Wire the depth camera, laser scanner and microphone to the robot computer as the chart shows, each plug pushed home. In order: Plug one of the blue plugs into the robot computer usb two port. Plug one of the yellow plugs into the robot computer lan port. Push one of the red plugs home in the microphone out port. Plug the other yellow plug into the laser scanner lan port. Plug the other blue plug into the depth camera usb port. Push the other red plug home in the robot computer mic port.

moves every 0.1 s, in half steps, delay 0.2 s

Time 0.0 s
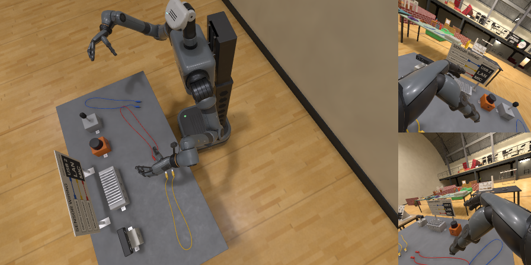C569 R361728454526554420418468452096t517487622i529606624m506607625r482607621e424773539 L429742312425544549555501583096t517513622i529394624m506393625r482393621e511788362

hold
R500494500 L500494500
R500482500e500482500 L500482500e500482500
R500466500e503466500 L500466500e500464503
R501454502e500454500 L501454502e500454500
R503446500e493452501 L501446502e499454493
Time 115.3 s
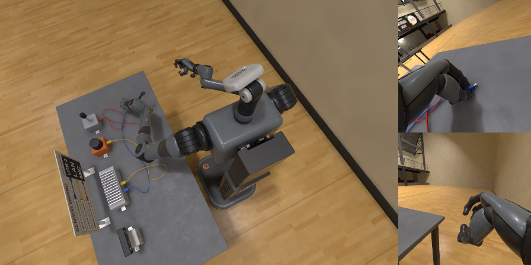C569 R454784470428570503462458582012t517526608i526565609m506544575r487540567e577762409 L371817423494598521595512470005t517465624i524443625m506445625r487460567e425750323

L500496500r500500497
L500488500r500500497
L500476497t502483494i499509497m500508496r500500497
R506498495503502497500 L505464496500498497500r500500497
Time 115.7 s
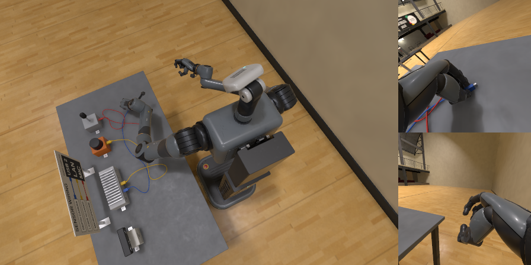C569 R454784470428570503462458582012t517526608i526565609m506544575r487540567e577762409 L371817423494598521595512470003t517464623i524444625m506446624r487459563e425750323

R515496490505506493500 L509454495502496490500
R529494482509512492500 L517442489504492479500r500499498
R541492474515518490500 L527436483502486467500t502482494m500509496r500499498e478468474
R555490463522524492500 L538430474503480456500
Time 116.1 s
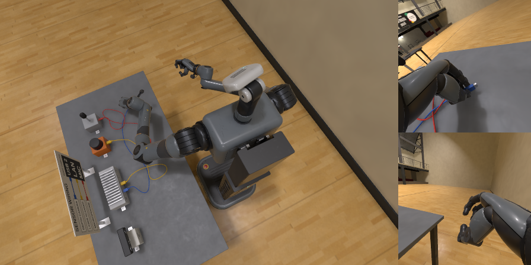C569 R455784469430571505463457582012t517526608i526565609m506544575r487540567e578763408 L372810423497598522596509472003t517464623i524444625m506446625r487459559e423748320

R567490456529526497500 L547426469505476447500t502480493i499511496m500510495r500499499
R574490458533524506500e533540385 L552430468506476441500t502477491i499512495m500511494
R571492460534520513500e541524402 L552432468506478441500t503476491i499513495m500512494r500499499
R562496465530516517500e545510429 L554432469505476439500
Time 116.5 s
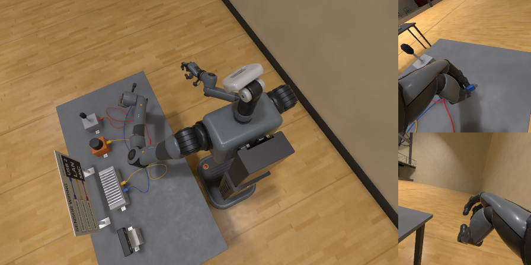C569 R467782463436572527474446580012t517526608i526565609m506544575r487540567e584772391 L381795418523594527597480485003t517464623i524444625m506446625r487458557e419742313

R550500469524510519500e551500464 L556430467505474437500
R535502477518504516500e546494496 L557432466505474437500
R523502487513500513500e537490514 L558432463505474437500
R511500494506498508500 L558432463506474438500
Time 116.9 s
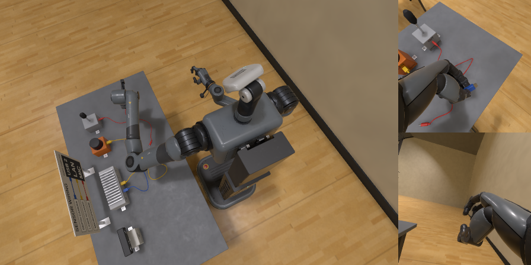C569 R480780456434556550490428569012t517526608i526565609m506544575r487540567e593774376 L393780411555574538580441500002t517464624i524444625m506445625r486457556e419740307

R503500497 L557436466506474438500
L550444469506478444500
L541452474506482454500
L530466483503488466500
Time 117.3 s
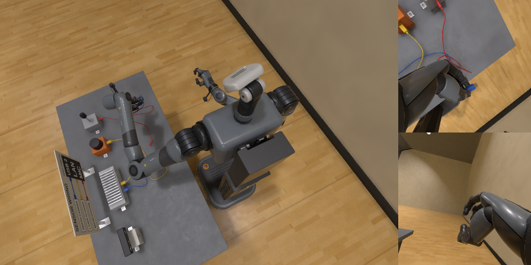C569 R483779454431549553495423564012t517526608i526565609m506544575r487540567e598773377 L406764404572543554545411509002t517464624i524444625m506445625r486457556e423743300

L520480489501494479500
L509490495501498489500
hold
L500500500
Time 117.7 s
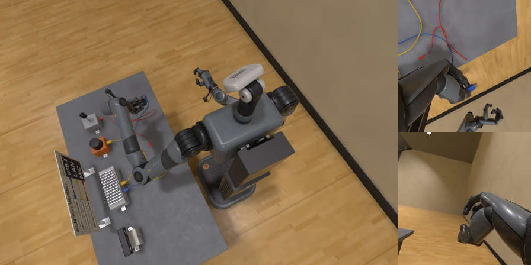C569 R483779454431549553495423564012t517526608i526565609m506544575r487540567e598773377 L413756400575523563521403511002t517464624i524444625m506445625r486457556e427746296

hold
hold
hold
B500500503
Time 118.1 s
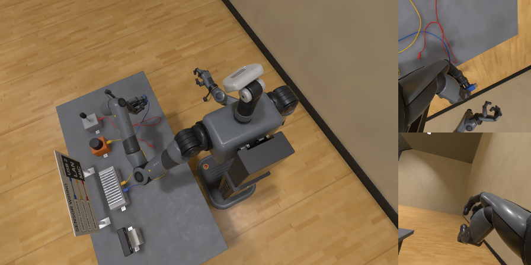C569 R483780454431549553495423564012t517526608i526565609m506544575r487540567e598773377 L413756400575521563519402510002t517464624i524444625m506446625r486457556e427747296

B500500508
B500500517
B500500525
L500500497500498500500t503478491 B500500532
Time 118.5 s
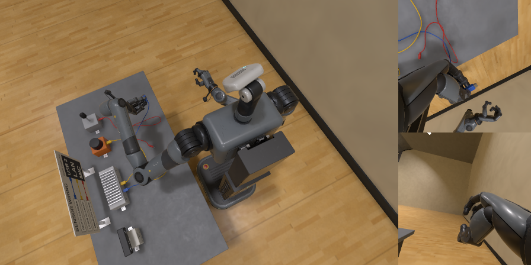C569 R482780454430549552494424564012t517526608i526565609m506544575r487540567e598773378 L413756399575521563519402510002t517464624i524444625m506446625r486457556e427747295

R499500498 Lt502483494i499510497m500509496 B500500538
L499500498 B500500545
Li499510496 B500500551
Lt502482494i499511496m500510495 B500500556
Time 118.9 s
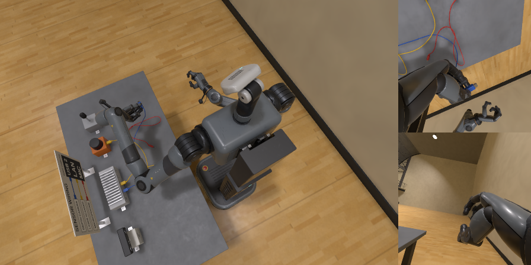C569 R471780448426549546488423563012t517526608i526565609m506544575r487540567e593773383 L407756387568521570518402512003t517464624i524443625m506445625r486457556e431747285

R499500498 L500498497 B500500562
B500500567
B500500571
B500500574
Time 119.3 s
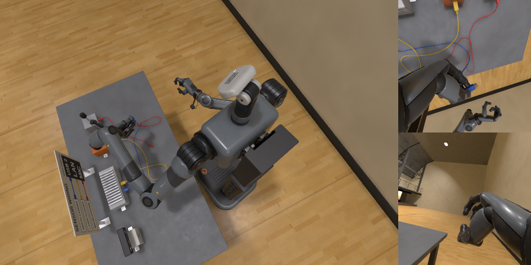C569 R452780435419549533478424561012t517526608i526565609m506544575r487540567e583773391 L398756364555521581515402515003t517464624i524444625m506446625r486457556e439747267

B500500578
B500500581
R499498498 B500500584
L502500499 B500500585
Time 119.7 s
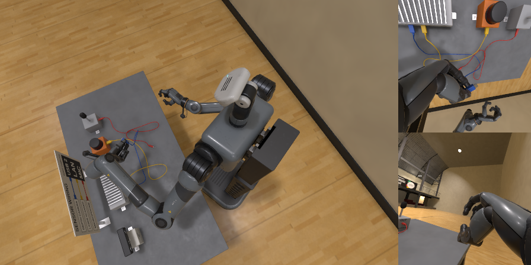C569 R430780413414549515465423554012t517526608i526565609m506544575r487540567e567773399 L393755332536521591512402518003t517464624i524444625m506446625r486457556e454747247

B500500586
B500500585
B500500584
L500500500 B500500583
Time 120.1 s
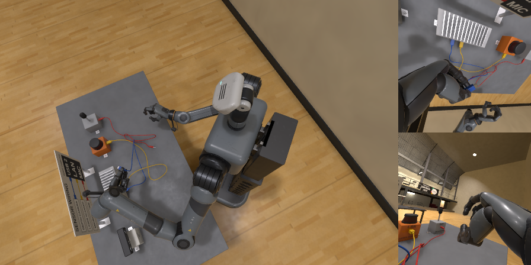C569 R411779382413549493453423544012t517526608i526565609m506544575r487540567e548773404 L397756295512521597507402520003t517464624i524444625m506446625r486457556e477747228

B500500582
B500500579
R501500502 B500500575
B500500571
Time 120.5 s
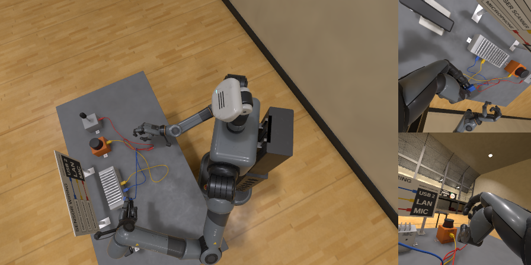C569 R401779349418549471443423531012t517526608i526565609m506544575r487540567e528773403 L409756261488521597502402521003t517464624i524444625m506446625r486457556e503747216

B500500566
B500500562
B500500557
L500498503 B500500551
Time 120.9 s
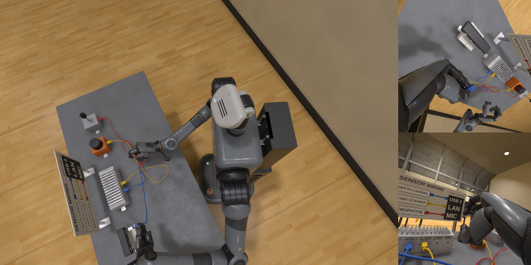C569 R399780319426549454438423518012t517526608i526565609m506544575r487540567e512773399 L426756234467521592497402521003t517464624i524444625m506446625r486457556e527747211

R501500502 B500500544
R500500503 L498500501 B500500537
L498500501 B500500530
B500500524
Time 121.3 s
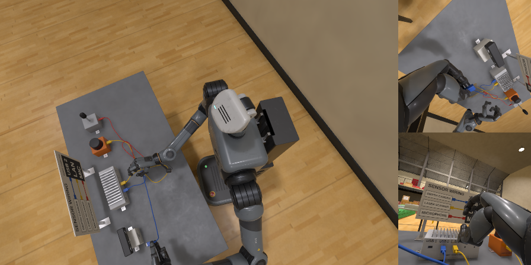C569 R402780297434549443436423508012t517526608i526565609m506544575r487540567e501773394 L441755218453521586494402520003t517464624i524444625m506446625r486457556e545747210

B500500517
R500500503 L498500501 B500500509
hold
hold
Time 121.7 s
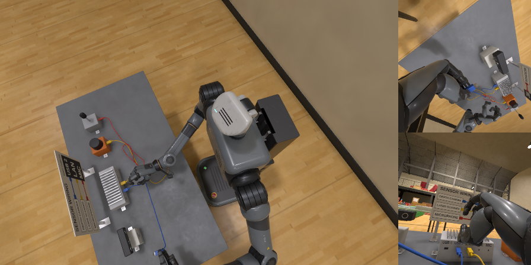C569 R405780287438549438436423503012t517526608i526565609m506544575r487540567e495773391 L450756211447521582492402520003t517464624i524444625m506446625r486457556e554747211

hold
hold
hold
hold
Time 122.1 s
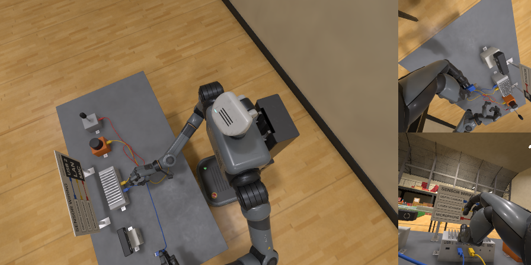C569 R405780287439549438436424503012t517526608i526565609m506544575r487540567e495773391 L450756211447521582492402520003t517464624i524444625m506446625r486457556e554747211

hold
hold
hold
hold
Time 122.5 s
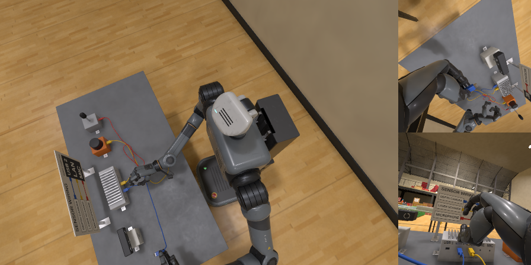C569 R405780287439549438436423503012t517526608i526565609m506544575r487540567e495773392 L450756211447521582492402520003t517464624i524444625m506446625r486457556e554747211

hold
L498506507
L494514515
L487526529500498500500
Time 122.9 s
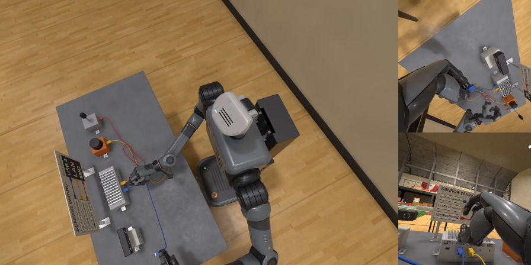C569 R405780287439549438436423503012t517526608i526565609m506544575r487540567e495773392 L450756211447521582492402520003t517464624i524444625m506446625r486457556e554747211

L480536542
R500500500 L473550556500498500500
L468560565500498500500
L466566572500496500500t502480493i499511496m500510495
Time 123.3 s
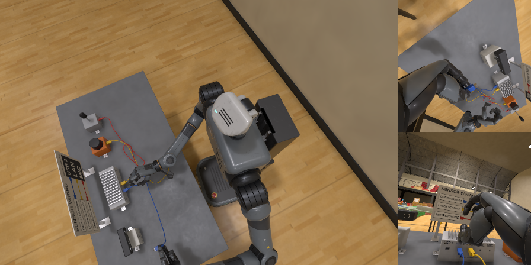C569 R405780287439549438436423503012t517526608i526565609m506544575r487540567e495773391 L447761216446521582492402520003t517464624i524444625m506446625r486457556e554749213

L464566573t502478492i499512495m500512494
L466566572500496500500t503476491i499514495m500513494
L464566573t503475490i499514494m500513493
L466566572500496500500
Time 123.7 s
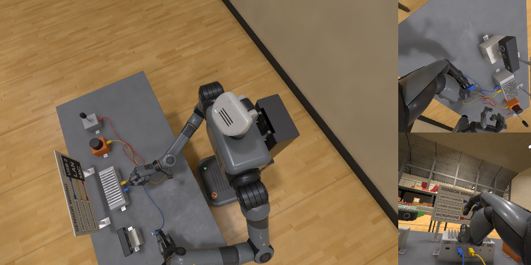C569 R405780287439549438436423503012t517526608i526565609m506544575r487540567e495773391 L440775231445521581492402519003t517464624i524444625m506446625r486457556e552755218

L468562568i499514494m500513493
L471554560
L478544549500498500500
L485530533
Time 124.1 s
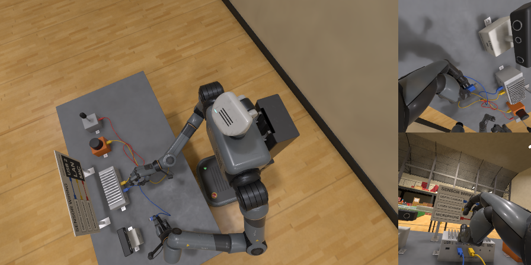C569 R405780287439549438436423503012t517526608i526565609m506544575r487540567e495773391 L432789247443520580491402519002t517464624i524444625m506446625r486457556e548761224

L492518519500496500500t503477491i499513495m500512494
L496508508t502481493i499511496m500510495
hold
Li499511496
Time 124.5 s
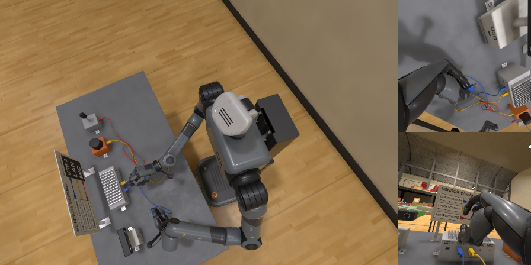C569 R405780287439549438436424503012t517526608i526565609m506544575r487540567e495773391 L429796255442520579491402519002t517464624i524444625m506446625r486457556e545764228

hold
L502500499
L505506491
L512514477501502502500
L521526457
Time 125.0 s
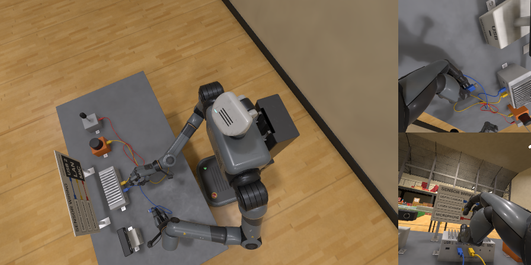C569 R405780287439549438436423503012t517526608i526565609m506544575r487540567e495773391 L429797255442520579491402519003t517464624i524444625m506446625r486457556e546764228

L527536442504502502500
L531540433505500503500
L531540436505500503500
L524530450
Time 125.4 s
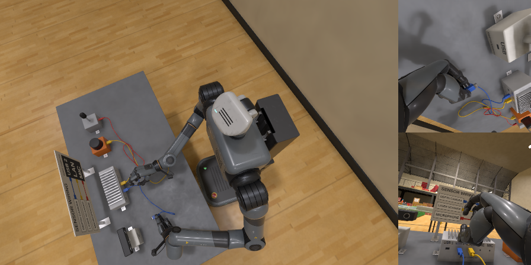C569 R405780287439549438436423503012t517526608i526565609m506544575r487540567e495773391 L433803245442518580493402516003t517464624i524444625m506446625r486457556e549763227

L513520469501502502500
L507510486
L502502496
hold
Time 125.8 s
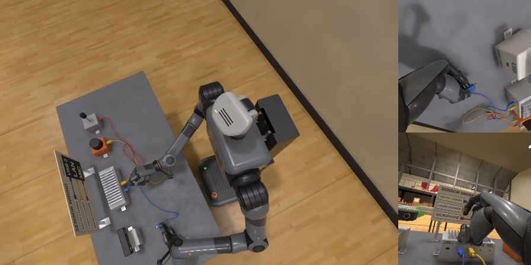C569 R405780287439549438436423503012t517526608i526565609m506544575r487540567e495773391 L438809235443515581495401514003t517464624i524444625m506446625r486457556e551762226

hold
L488500495
L474502487
L458502480
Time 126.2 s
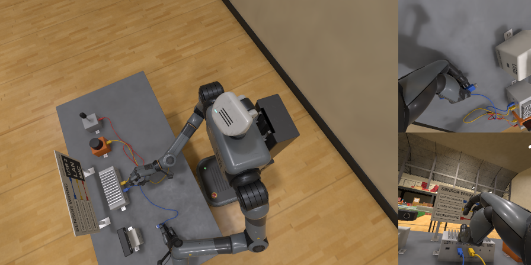C569 R405780287439549438436423503012t517526608i526565609m506544575r487540567e495773391 L438809235443515581494401514003t517464624i524444625m506446625r486457556e551762226

L444502473500498500500
L439504470t502480493
L440504471
L453502477498498501500t502478492i499513495m500512494
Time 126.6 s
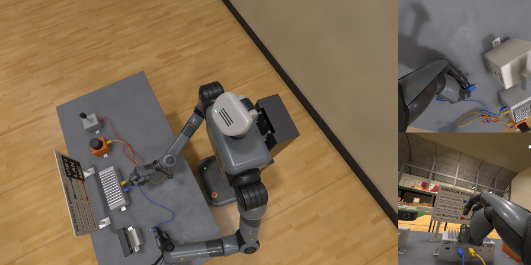C569 R405780287439549438436423503012t517526608i526565609m506544575r487540567e495773391 L427809230442514580495401514003t517464624i524444625m506446625r486457556e542762224

L468500483t503475490i499514494m500513493
L487500490t503477491i499513495m500512494
Lt502481493i499511496m500510495
L500500500
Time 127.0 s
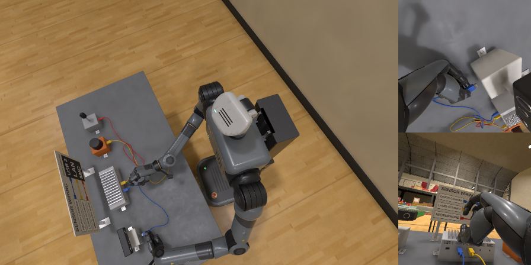C569 R405780287439549438436424503012t517526608i526565609m506544575r487540567e495773391 L418810226442514580495401514002t517464624i524444625m506446625r486457556e530761223

hold
hold
L496502501503500503500
L488504502504500505500
L484504500504500505500
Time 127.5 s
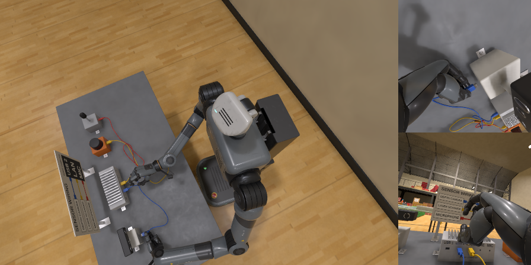C569 R405780287439549438436423503012t517526608i526565609m506544575r487540567e495773391 L418810225442515580495401515003t517464624i524444625m506446625r486457556e530760223

L485502497
L488500495
L488496495t502480493
L489496493500500500500t503477491i499512495m500512494
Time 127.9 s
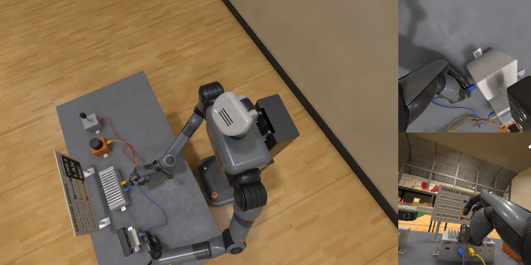C569 R405780287439549438436423503012t517526608i526565609m506544575r487540567e495773391 L416811225441511580498401512003t517464624i524444625m506446625r486457556e527761224

L491498495t503475490i499514494m500513493
Lt504474490
hold
hold
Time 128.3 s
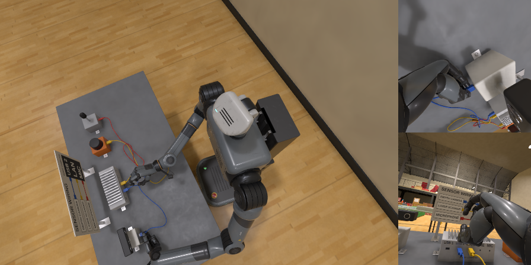C569 R405779287439549438436423503012t517526608i526565609m506544575r487540567e495773391 L415811225442511581498401512002t516464624i524444625m506446625r486457556e525760224

L491496495t505470487i499516493m500515492
L488496495t506462481i498520491m500519489
L482496494t507461480i498521490m500520488
L479494494
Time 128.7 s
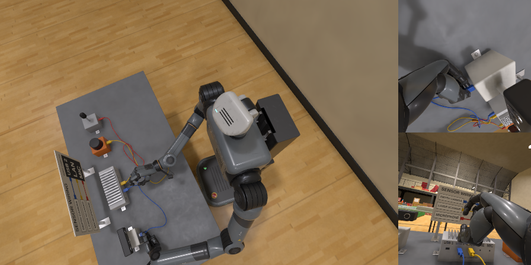C569 R405779287439549438436423503012t517526608i526565609m506544575r487540567e495773391 L415811225442511581497401512002t515464624i524445625m506446625r486457556e525760224

R497502500 L478492492
L482494494
hold
hold
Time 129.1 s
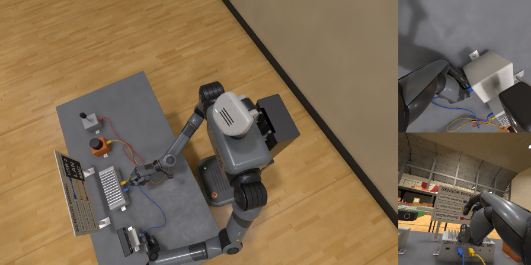C569 R405779287439549438436423503012t517526608i526565609m506544575r487540567e495773391 L413811224442511581497401512002t515464624i524445625m506446625r486457556e523760224

hold
L489496496
L494496499
L498498501
L503500503
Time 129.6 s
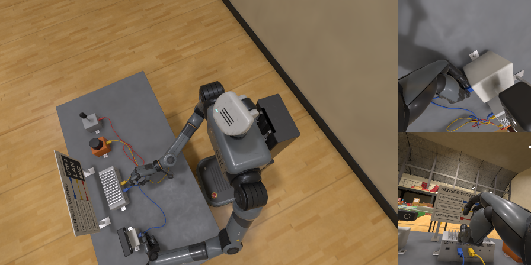C569 R405779287439549438436423503012t517526608i526565609m506544575r487540567e495773391 L413811225442511581497401512002t515464624i524445625m506446625r486457556e523760224

L503500503
R500500500 L503500503
hold
hold
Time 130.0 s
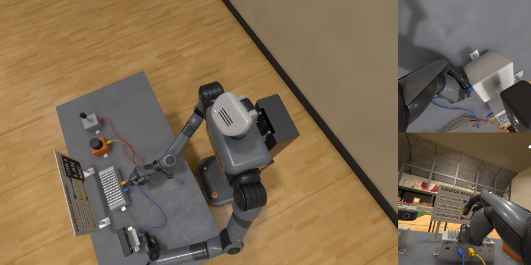C569 R404780287439549438436423503012t517526608i526565609m506544575r487540567e495773392 L414811225441511580498401512002t516464624i524445625m506446625r486457556e524760224

L501500502
L498500501t504472487i499514494m500513492r500501502
Lt502492496i500499498m500499497r500501505
Lt501506500i501491500m500489500r500502509
L503500497t501509500i501490500m500488500r500501508
L505502491t501510500i501491500m500488500
L513504481t500505500i500496500m500489500r500500502
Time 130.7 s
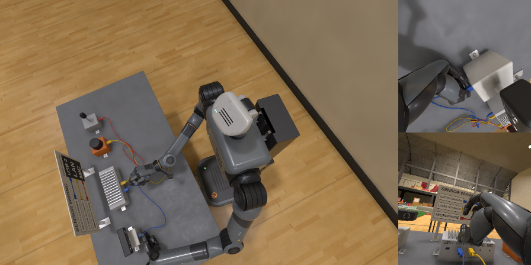C569 R405780287439549438436423503012t517526608i526565609m506544575r487540567e495773391 L413810225442511580498401512006t516464623i525441624m506444624r487459561e524760224

L524502475t500501500i500499500m500489501
L536494484i500501500m500489502
R500500497 L544484497m500490502
L551472512
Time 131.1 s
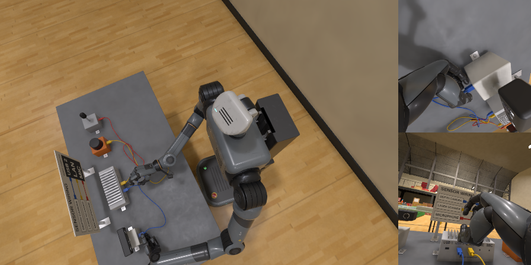C569 R405780287439549438436423503012t517526608i526565609m506544575r487540567e495773392 L415809223442511580498401512021t517473623i525433625m506437623r487459566e526760223

L551464521m500501500
L541472521m500506500
R500500503 L524482514
R498500501 L509492508m500504500
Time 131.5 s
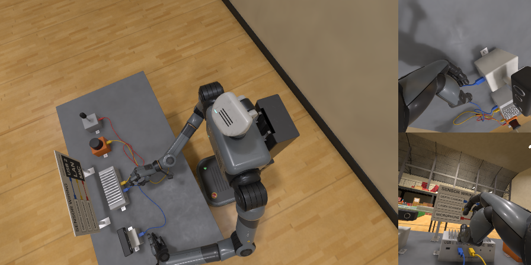C569 R405780287439549438436423503012t517526608i526565609m506544575r487540567e495773391 L426804224441511580498401512025t517472623i525434625m506428625r487459566e538760222

L501498502
hold
hold
R499502506505502496500 L502498509
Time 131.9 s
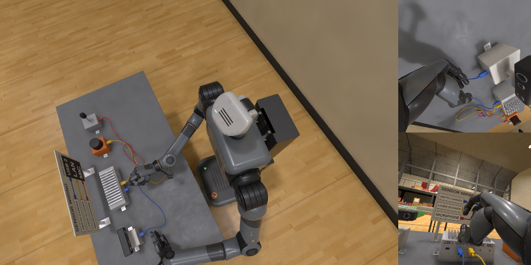C569 R405780287439549438436423503012t517526608i526565609m506544575r487540567e495773392 L429801226441511580498401512022t517472623i525434625m506434625r487459566e542760222

R496506511512502490500 L504498520
R491510520520500484500e545510476 L508498535
R489510527526498481500e530506486 L511494545
R487510531531496477500e489496514 L512494552
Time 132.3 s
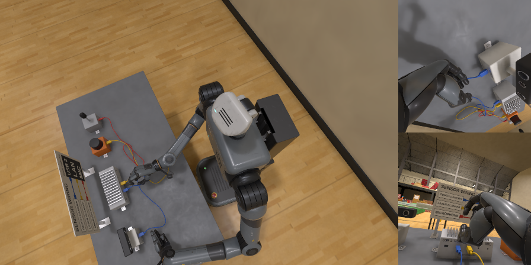C569 R404781288440554441433426500012t517526608i526565609m506544575r487540567e499774390 L429801228441511580498401512022t517472623i525434625m506434625r487459566e543761223

R487516529534494475500e440482544 L510494554
R486520527537490472500 L510496554
R484520531537484470500 L511494561
R482522535541476464500 L514494571
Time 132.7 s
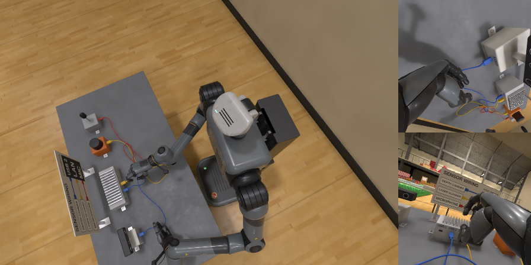C569 R402784295452574453422439484012t517526608i526565609m506544575r487540567e496773393 L432800238441511580498401512022t517472623i525434625m506434625r487459566e548762226

R480524539545468460500 L516492580
R479524543540460460500 L517492581
R477526545531454459500 L516492580
R477526545520450461500 L516492583
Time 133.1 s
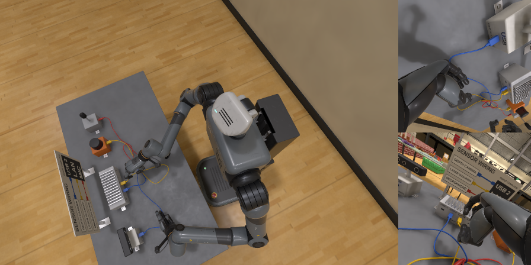C569 R399790303480594473416469455012t517526608i526565609m506544575r487540567e472760406 L435798253441511580498401512022t517472623i525434625m506434625r487459566e553764230

R477524547508448462500e445434509 L517492584
R477524545498450466500e468472490 L517490587e516508526
R484522537488456473500e476488481 L518490591
R486516530485464479500e481494480 L522492596
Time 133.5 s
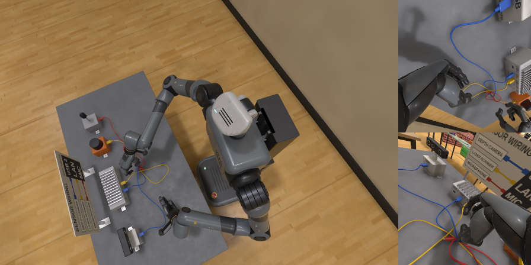C569 R396796313514598488435500424012t517526608i526565609m506544575r487540567e455741412 L438797271441511580498401512022t517472623i525434625m506434625r487459566e557766236

R491512520486474486500 L522490596
R495506509489484493500 L519488596
R498504504495494497500 L519490593
L520492587
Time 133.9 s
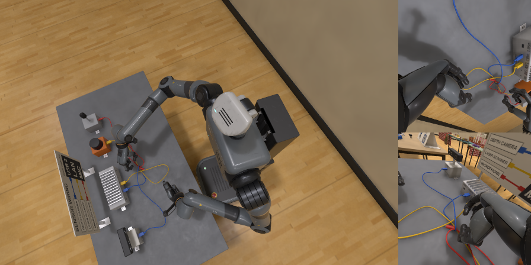C569 R393800320533593486458501409012t517526608i526565609m506544575r487540567e451740408 L443795291441511580498401512022t517472623i525434625m506434625r487459566e560769244

L515492573
L512494555
L508498538
L505498522
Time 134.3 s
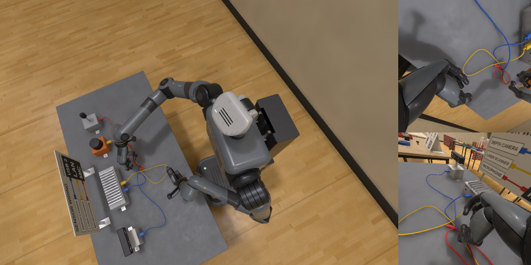C569 R393800321535593485461500408012t517526608i526565609m506544575r487540567e451740407 L447793310441511580498401512022t517472623i525434625m506434625r487459566e562771254

hold
hold
R501500502
hold
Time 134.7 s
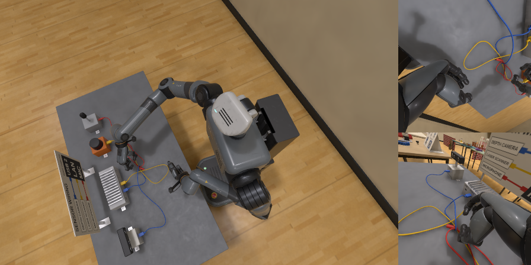C569 R393800320535593485461500408012t517526608i526565609m506544575r487540567e451740407 L448792315441511580498401512022t517472623i525434625m506434625r487459566e562772258

R507500499501498502500 L500502500
R524504498502494506500 L502504496
R546510499504490512500 L504506489
R567514500505486516500 L506508482
R581518498505482519500 L508510478
